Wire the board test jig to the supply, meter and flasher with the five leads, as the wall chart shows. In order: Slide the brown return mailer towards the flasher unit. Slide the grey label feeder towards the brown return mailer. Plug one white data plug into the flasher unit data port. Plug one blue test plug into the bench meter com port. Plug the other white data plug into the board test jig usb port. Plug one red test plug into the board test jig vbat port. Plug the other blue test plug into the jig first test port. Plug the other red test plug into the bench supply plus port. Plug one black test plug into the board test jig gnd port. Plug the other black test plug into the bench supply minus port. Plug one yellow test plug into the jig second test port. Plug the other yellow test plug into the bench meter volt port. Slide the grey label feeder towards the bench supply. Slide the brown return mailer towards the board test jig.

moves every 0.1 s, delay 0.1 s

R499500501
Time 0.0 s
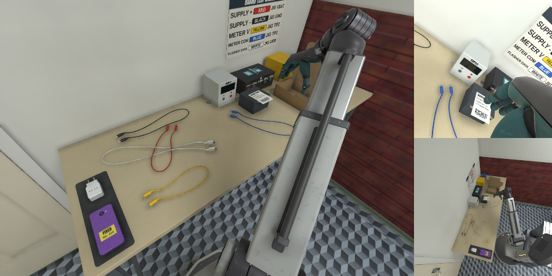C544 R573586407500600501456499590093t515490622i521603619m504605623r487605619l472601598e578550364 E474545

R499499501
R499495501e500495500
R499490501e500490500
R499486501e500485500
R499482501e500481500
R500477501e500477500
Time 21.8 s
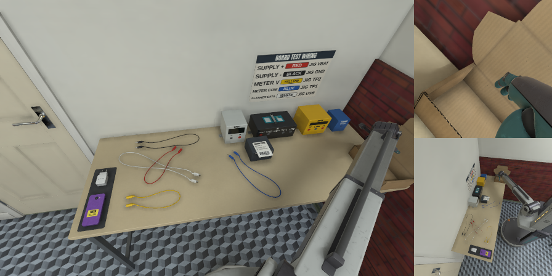C546 R701684403500600500595500531093t515463605i522630599m504631604r488630602l468623578e658631373 E500546

R479499504t500504503i500494505m500495505r500495504l502496505
R465499507t500505503i500495504m500495504r500497503l501497504
R453499510500501500500t500502501i500499500m500499500r500499501
R446498512500502500500t500505504i500498502m500498501
R443498512t500502501i500499501
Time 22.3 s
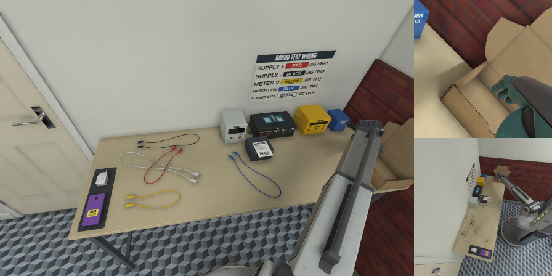C546 R686683406500600500595500530093t515468609i521623605m504625609r488625607l470619583e645631375 E500546

R442499512500501500500t500503502i500499501m500499501
R442499512500502500500t500500499
R443498512
R443498512499501501500
R443499513499501501500
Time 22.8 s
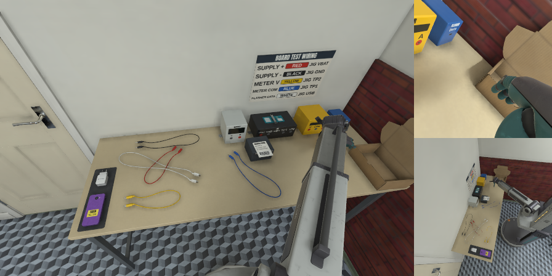C546 R652682412501600500596499527093t515471610i521622606m504624610r488625607l470619584e616630379 E500546

R443499513500501501500
R443499512500502501500
R443498512
R443498513500501501500
R443499512500501501500
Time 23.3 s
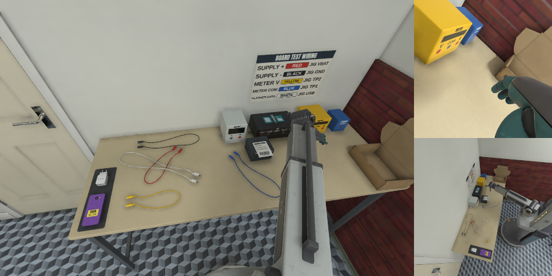C546 R620681418501600500597499524093t515471610i521622606m504624610r488625607l470619584e589629384 E500546

R443499512499501501500
R443499513499501501500
R443498513500502500500
R444498512
R447499511499501501500
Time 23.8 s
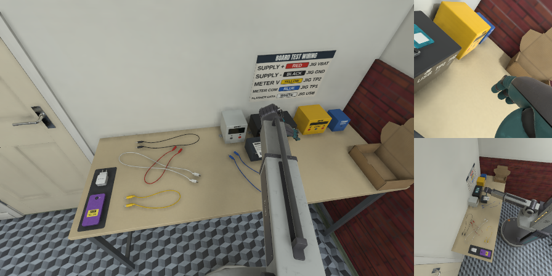C546 R589680424501600501598499521093t515471610i521622606m504624610r488625607l470619584e562628389 E500546

R453499510
R465499508500501501500
R477500506
R489500503
hold
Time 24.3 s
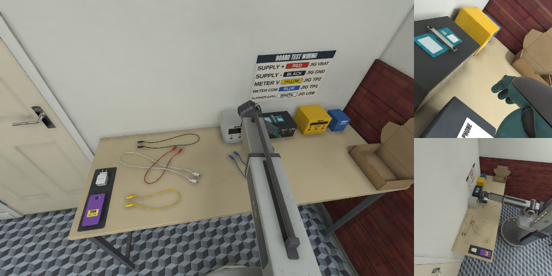C546 R569680428500600500598499519093t515471610i521622606m504624610r488625607l470619584e544628394 E500546

hold
hold
R502508500
R503516500
R503523499
R504525499
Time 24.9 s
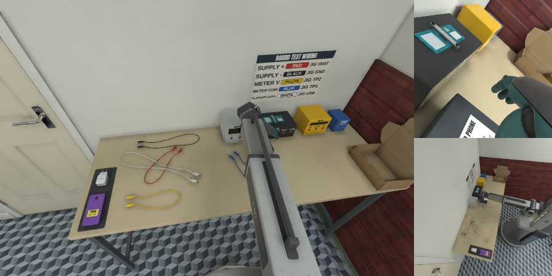C546 R569682428500600500598500520093t515471610i521622606m504624610r488625607l470619584e543631394 E500546

R504522499500501500500
R503515500
R501508500
R501503500
hold
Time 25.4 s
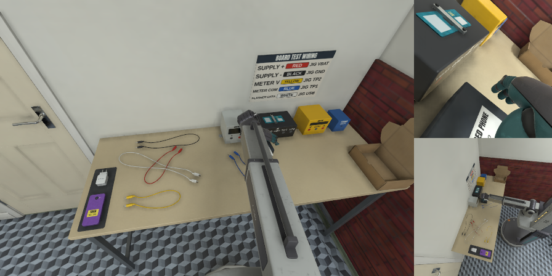C546 R571693427500600500598500519093t515471610i521622606m504624610r488625607l470619584e544639394 E500546

Rt501501502i500499501m500499501r500498501l501498502
Rt501504505i500496504m500496504r500495504l501495505
Rt500509506i500492506m500492506r500492507l501493507
Rt500511506i500490507m500490507r500490508l501491508
Rt500509504i500489507m500489507r500489507l501491508
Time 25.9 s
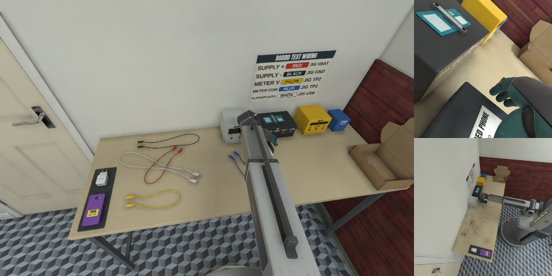C546 R571693427500600500598500519093t515475614i521618610m504620613r488620611l471614588e544639394 E500546

Rt500501503i500489507m500489507l500491507
Rt500498499i500498501m500501499r500497501l500498501
Rt499502500i500500499
Rt500506502i500495501m500498500r500498501l500501499
R500503501t500511503i500492503m500495502r500498501l500496503
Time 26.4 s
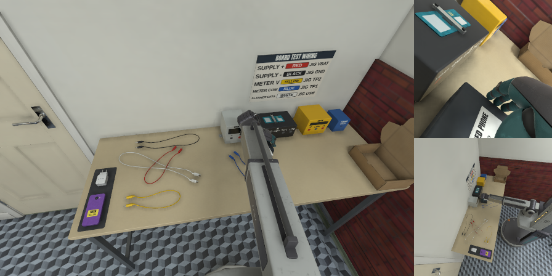C546 R571693427500600500598500519093t515478617i521611615m504614617r488612616l471606595e544639394 E500546

R500504501t500511503i500490504m500494503r500497501
R500504500t500513503i500489504m500494502r500495502l500496503
Rt500513503i500488504
R500504501t500514504i499487505m500493502
Rt500515504i499486505
R501504500
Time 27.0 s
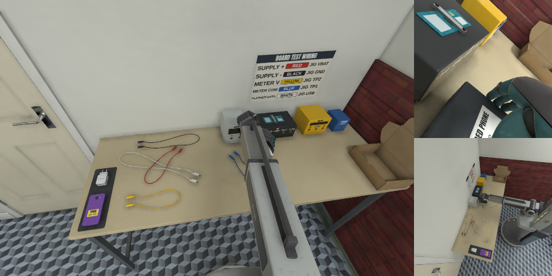C546 R571693428501600500598499519093t515481618i521611615m504612619r488612616l471601599e544639394 E500546

R506501496t500518504i500485504m500492502r500494502
R513498490
R522498482t497521505i499485505
R530498476t492524505i497486504r499498501
R532499473t490525505i497485504
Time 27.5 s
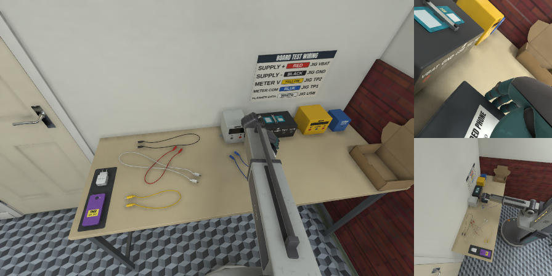C546 R577693422501600500598499519093t521479617i524609616m505609620r488609617l471601599e548639389 E500546

R532499473t491527505i497485504r500498501
R532499474t492528505i497484504r500496502
R532499474t492529505i497483505m500493502r501495502
R532499473t493530505r501494502
R532499473t493531505i497482505r500493502
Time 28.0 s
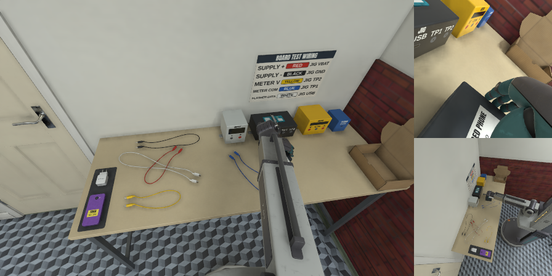C546 R591693410501600501598499520093t518480618i523609616m505610620r489610617l471601599e561638377 E500546

R532499473
R531499473r500495502
R531499474
R531500474
R532500473
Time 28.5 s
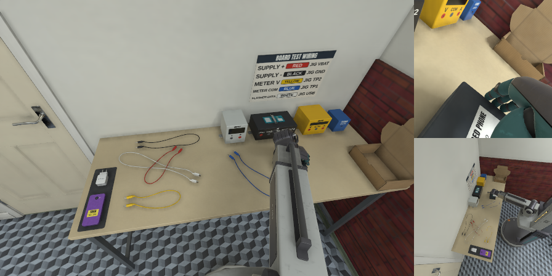C546 R607693397501600501598499520093t517480618i524609617m505610620r489610617l471601599e573638365 E500546

R532499473r500493502
R532500473
R530500475
R525501479t493532505r501495502
R518503485499500501500t494526506i497487504m500495501r500496501
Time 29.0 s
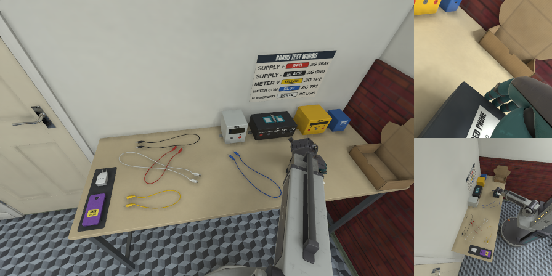C546 R620693386501600501598499520093t517480618i524609617m505610621r489610617l471601599e584638354 E500546

R511503491t498508502i499496501m500498500r500499501
Rt499500500i500501500m500501500r499500500
Ri500501499r499501499l500501500
Rt496501499i500501499m500502499r500502499
Rt495501500i500501499m500502499r500502499l500502499
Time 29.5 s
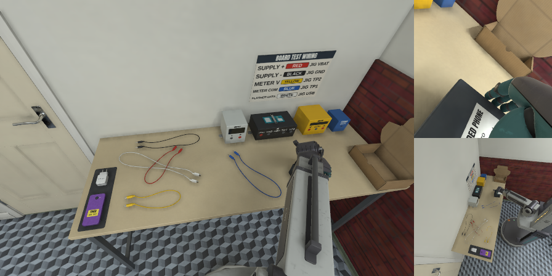C546 R624693382500600500598500520093t523477617i524610616m506610620r489610616l471601599e588638351 E500546

Rt493499498i500504498m500504497r500504498l500503498
Rt491497497i499507495m499506495r500507495l501505497
Rt490494495i498509493m499509493r499509493l500513489
Rt489495491i498509492m499510493
R501501500500500500500t495499493r499507495l499508493
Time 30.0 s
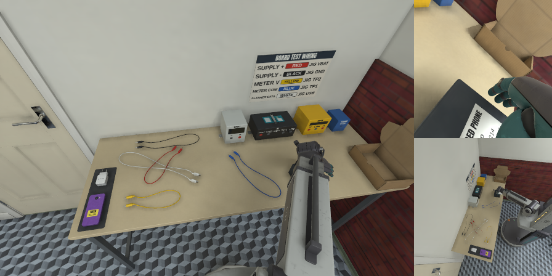C546 R625693382500600500598500519093t515470612i522618610m505619614r489620610l472611592e588638351 E500546

Rt500501498i499503498r499504498l499505495
R500499501t505500500
R500493501t507498499
R500486501
R500477501t502499500
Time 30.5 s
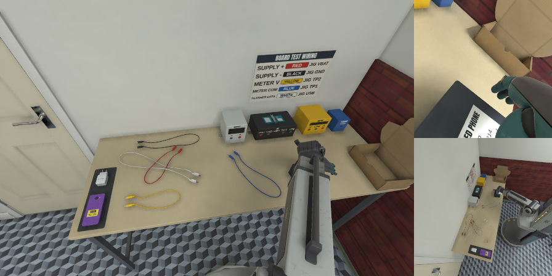C546 R624691382500600500598500519093t514472610i521623606m504625610r487625607l470618585e588637351 E500546

R500473501
R500477501
R500484501
R500492501
hold
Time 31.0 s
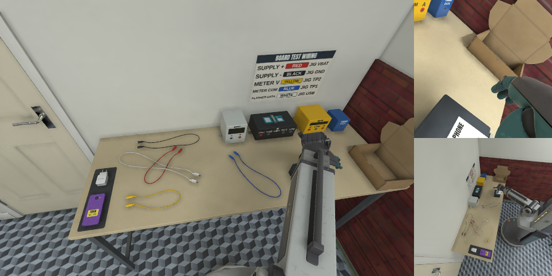C546 R624680382500600500598500519093t515471610i521623606m504625610r487625607l470618585e588628351 E500546

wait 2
Rt500501502i499497502m499493502r500498500
Rt502506507i497492507m499471507r500480508l500494506
Rt501512510i495486510m500435498r500442506l502466518
Rt502515509i496484509m502429483r502421485l507435511
Rt500513505m503445471r504432464l510427483
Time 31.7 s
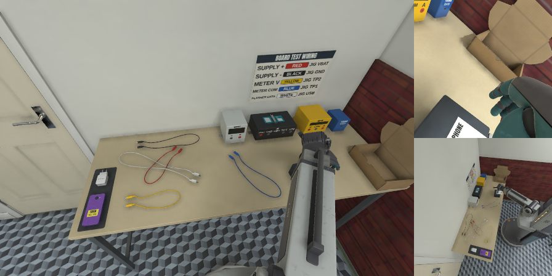C546 R624680382500600500598500519093t516479619i517612615m503576616r487584617l471597599e588627351 E500546

Rt501507502m502474477l508451471
Rt499503500l505479477
Rm500497495r501497494l502496492
Rt498500499r500499497l501499498 B500499500
Rt499500500l502499498 B499491500
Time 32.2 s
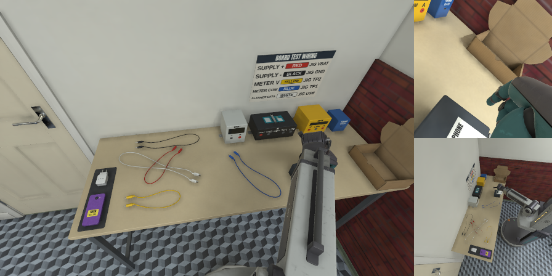C546 R624680382500600500598500519066t516490622i516604618m506537588r491532580l480534575e588627351 E500546

Rl502499498 B498478500
R503501500l502499497 B497465499
B496456499
B495453499
Rl501500499 B496455500
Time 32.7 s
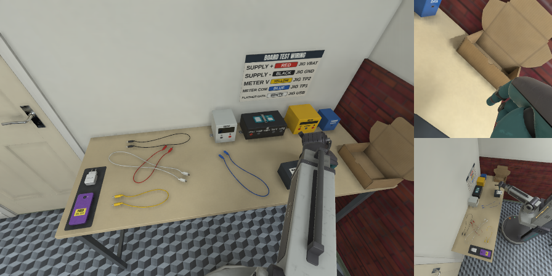C546 R627683379500600500598500518066t515489622i516604618m506536587r491531578l481532572e588630348 E500546

B497462500
B498475499
B499489500
hold
hold
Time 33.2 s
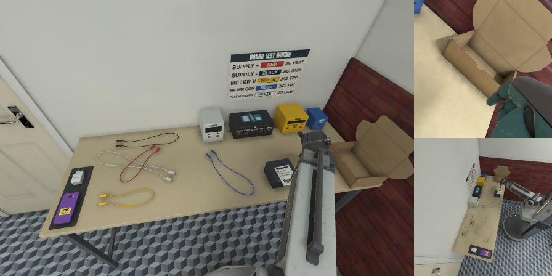C546 R626683381500600500598500519066t515489622i516604618m506536587r491531578l481532571e588630349 E500546

hold
hold
hold
hold
R494501501500499503500t500503500i499498501
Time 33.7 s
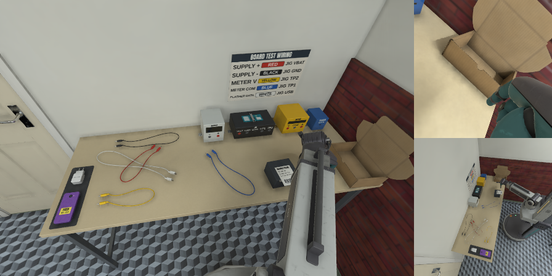C546 R623681381500600500598500519066t515489622i516604618m506536587r491531578l481532571e586629349 E500546

R486502502500497506500t500506500i499495502
R477503503499495510500t500509500i500492503
R469504503498494514500t500510500i500491503
R459505504498493518500t500511500i500490502
R450507505498491520500t500511500i500490502
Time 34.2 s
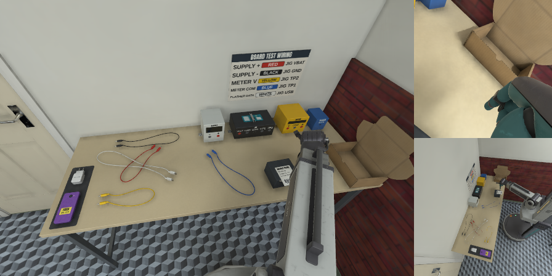C546 R613683381486599498596514525052t515499622i516596621m506536587r491531578l481532571e584627349 E500546

R444507505497490519500t500511500i500490502
R442507505497490516500t500509500i500492501
R441508505498490514500t500506500i500491500
R440508505499490511500t500504500i499490500
R440507505500490508500t500504500i499490500
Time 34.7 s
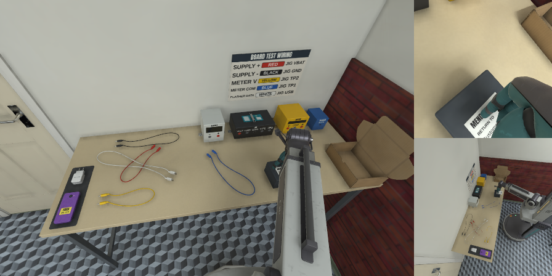C546 R579687383457589488580544540029t515514622i516579623m506536587r491531578l481532571e574627351 E500546

R440507505500490507500t500506500i500490500
R439508505501490505500t500507500i500494500
R439508505502491504500t500507500i500494500
R439507505503491503500t500507500
R439507505503491503500t500504500
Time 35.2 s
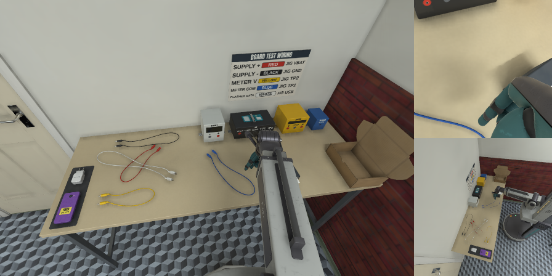C546 R545690385452586481568550555014t515523622i515567623m506536587r491531578l481532571e553631352 E500546

R439507505503490503500t500505500
R439507505503490503500t500504499i501496500r500500499l501500499
R440507505503491502500t501510497i502490498m500499497r500499497l502500497
R439507505505491501500t500502500i500501500m501500500r501500500l501500500
R439507505507491500500m500500501r500500501
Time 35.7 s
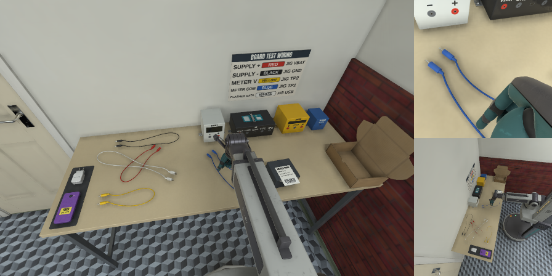C546 R512694387453586478555548568000t516532621i517559622m506536585r491531577l482532569e529634353 E500546

R439507504509490499500t499497501
R439507503512490497500
R439507503515491497500
R441506503518491496500
R446505502519491495500
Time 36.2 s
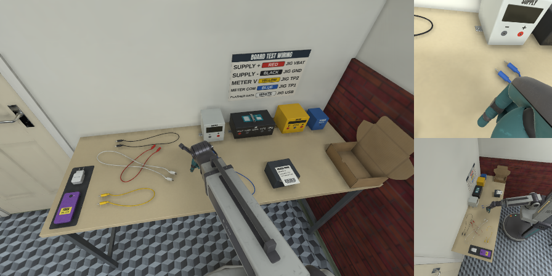C546 R479698389462592489543528586006t515530622i516565623m506536587r491531578l481532571e502639348 E500546

R454505501518492496500
R463504502515493498500
R475503502511495499500
R485502501507497499500
R493501501504499500500
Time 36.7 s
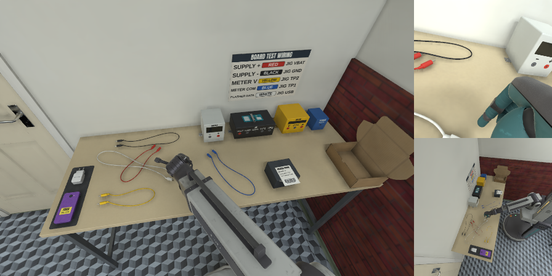C546 R459700390468594509533502595006t515530622i516565623m506536587r491531578l481532571e484646339 E500546

R498500501
hold
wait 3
R502500501
hold
hold
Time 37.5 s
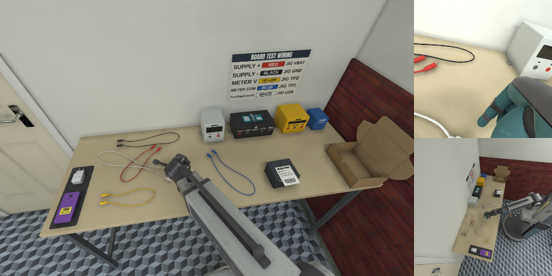C546 R457700390468594511532500595006t515530622i516565623m506536587r491531578l481532571e482648338 E500546

hold
R496508502500498500500
R492515504500496500500
R493517504
R496516502500498500500
R499515501
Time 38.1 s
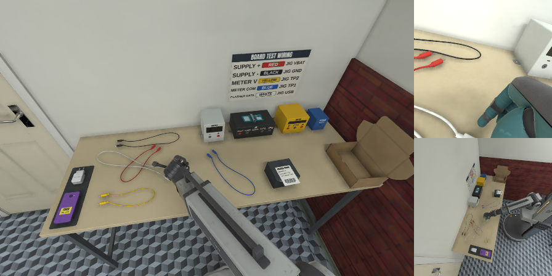C546 R455705391468594510529500596006t515530622i516565623m506536587r491531578l481532571e481652339 E500546

R500513501
R501508501
hold
Rt498498501
hold
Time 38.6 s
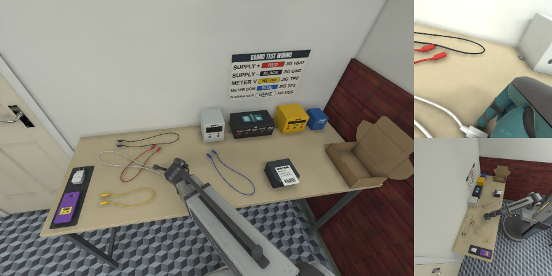C546 R454710391467594510528500596005t517531621i516565623m506536587r491531578l481532571e480656340 E500546

R500505502t498497502
R500502501t497497502
R500499501t498498501i500502500
Rt499502501i500499500
R501500500t499504500
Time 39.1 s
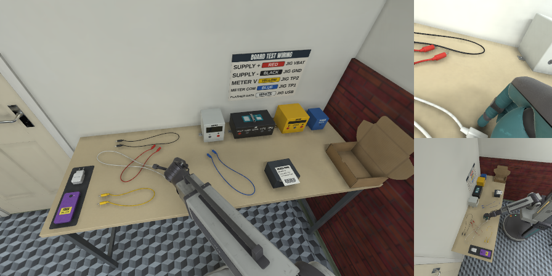C546 R454709391467594509528500596005t516531622i516566623m506536587r491531578l481532571e480655340 E500546

hold
Rt500505500i500498500
Ri500497500
Rt499504500i500496499
Rt500504500i501495499
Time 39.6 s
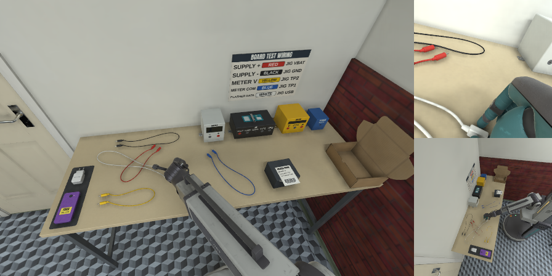C546 R454709391468594510528500596000t516536622i516563622m506536587r491531578l481532571e481655340 E500546

Rt499504500
Rt500505500i500503501
Rt500504498m500500499r500500499l501500500
Rt501510495i501496499m500499496r500499496l501500497
Rt501519492i502484496m500498496l502499496
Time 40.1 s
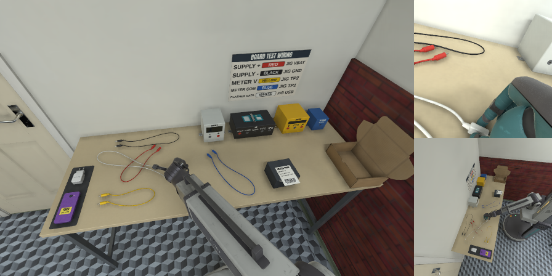C546 R454709391468594510528500596000t516540622i516563622m506536587r491531578l482532571e481655340 E500546

Rt501515494i502486496m500498496r500499496
Rt500509497i501493498m501498496r500499496l502500496
Rt500508497i500496499r500499496l502500496
Rm501498496r500499496l501500496
Rm500498496r500499496l501499496
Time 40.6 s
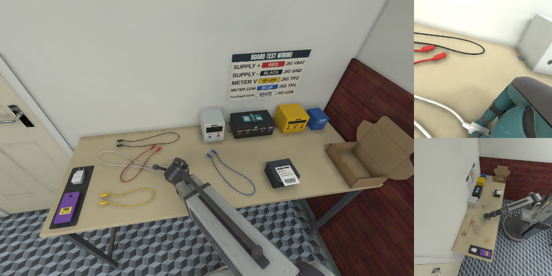C546 R454709391468594510528499596000t516541621i516561622m507536584r492530572l483531564e481655340 E500546

Rt500508497m500498496r500499496l501500497
Rm500498496r500499496l501500497
hold
R501499501t500509497i501494499m500499496r500500497l500500498
R501494501m500499496r500500497
R501489501t500511496i501493498m500499496r500500497
R501488503499497500500m501499496r500500497
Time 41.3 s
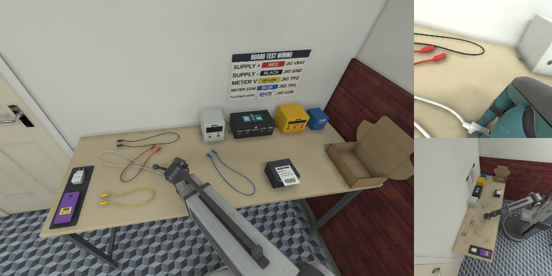C546 R454708391467594510528500596000t516541622i516561622m506535580r492528566l483530558e481654340 E500546

R502491506499492500500i501492498m501499496l501501500
R503495509500487500500
R504499511500482501500t501509497m500499496r500501498
R506500514499478501500t501510497i502490498m500499496
R506500516499475501500t501512495i502487497m500499496
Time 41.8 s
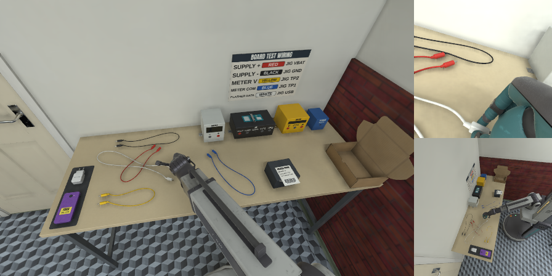C546 R455704394467594503510500600000t516543621i516562622m507535577r492528565l483531557e486651345 E500546

R506499517500473501500t501514494i502485496m500499496
R506499517500473501500t502517492i502484495m500499496
R506498517500474501500t502519491i503483495
R505498517500474501500t503521490i504480494m500499497
R505499516500473501500i503480494
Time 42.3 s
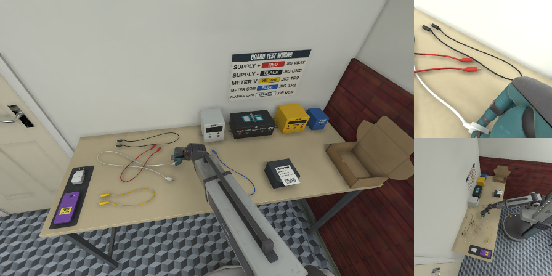C546 R458704402469594487463500593000t515543622i516561622m507534572r492529564l483531557e497651362 E500546

R506499516500473501500
R506499517500474501500
R506499517499474501500
R506499516499474501500
R506499516499474501500
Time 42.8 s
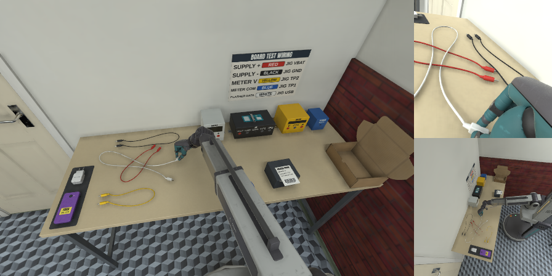C546 R461704410479594474423500564000t515542622i516560622m507533571r492529564l483531557e503652385 E500546

R505500515500476500500
R505500513500479500500
R503503510499484500500t503519491i502485495
R502506507499489500500t502512495i501492498l500499500
R502510503500494500500t502510496i501493499
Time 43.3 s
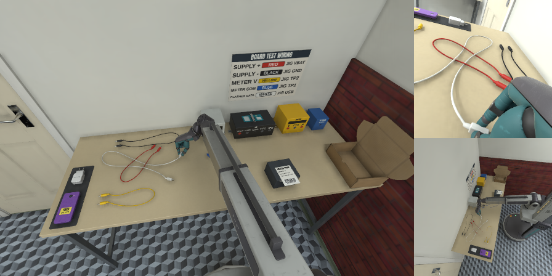C546 R463705417490594468404500528000t515542622i516561622m507533571r492529564l483531557e503653406 E500546

R502512501t501507497i501494499l501500500
R501508500t500502499i500497499m500500499r499500500l500501500
Rt499500500i500499500m500500501r500500501
Rt499500500i500501500m500500501
Rt500500499m500499500
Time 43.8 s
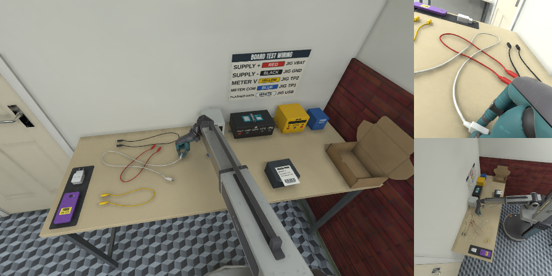C546 R464709418492594467403500523000t516541622i516562622m507533571r492529564l483531556e502657408 E500546

Rt500499499i500501500m500500499
Rt500497499i500503500
Rt499491500i499507500m500501503r500500503l500499504
Rt500490500m500500507l500499507
Ri500503500m500502511r499501509l500500506
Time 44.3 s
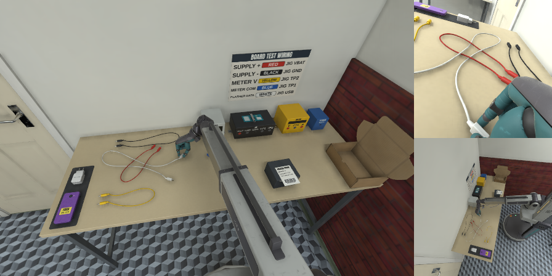C546 R464709418492594467403500523000t515537621i515566623m507533572r493529566l483531557e502657408 E500546

R501499501m500502507l500501508
R501492501i500498500m500502505r499501506
R501483500i500497500m500501503l500501503
R501480500i500497500m500501503r500501503l500501502
R501481500m500501503l500501502
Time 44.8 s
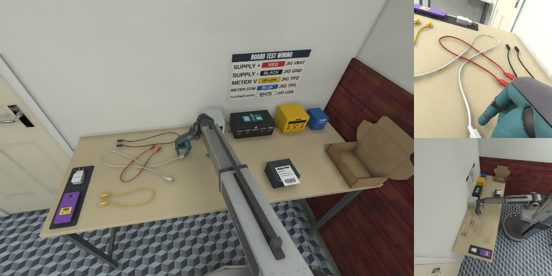C546 R464707418492594467403500523007t515530621i515568623m507535582r492530575l482531567e502654408 E500546

R501488500m500501503l500501504
hold
Rl500500502
hold
hold
B500503500
